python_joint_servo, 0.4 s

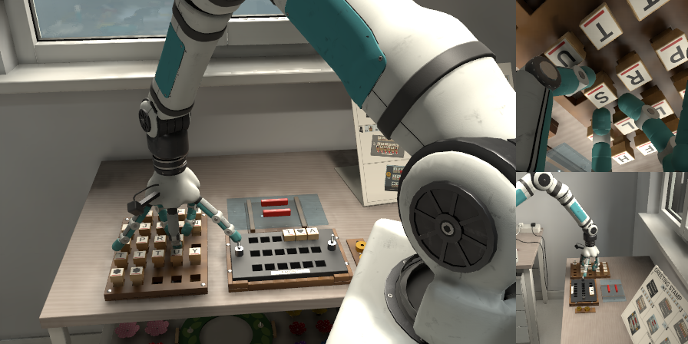R joints 30 53 91 0 37 31, 561 -288 779, 0 0 -100, 49 -87 0, 31, tips 0 -23 147, 109 -36 133, 14 19 146, -14 19 146, -112 -37 129. Torso joints 682. Base. Camera 100 367 1350, 35 -80 -48, -92 -40 -1
arm.servo_j([0.523, 0.918, 1.583, 0.000, 0.641, 0.541])
arm.gripper.move(0.031)
arm.move_thumb(0.000, -0.023, 0.147)
arm.move_index(0.109, -0.036, 0.133)
arm.move_middle(0.014, 0.019, 0.146)
arm.move_ring(-0.014, 0.019, 0.146)
arm.move_little(-0.112, -0.037, 0.129)
torso.move(0.682)
base.move(0.000, 0.000, 0.000)

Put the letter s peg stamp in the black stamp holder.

arm.servo_j([0.524, 0.920, 1.585, 0.002, 0.636, 0.538])
arm.gripper.move(0.023)
arm.move_thumb(0.000, -0.018, 0.147)
arm.move_index(0.113, -0.037, 0.128)
arm.move_middle(0.011, 0.016, 0.146)
arm.move_ring(-0.011, 0.016, 0.146)
arm.move_little(-0.113, -0.037, 0.129)
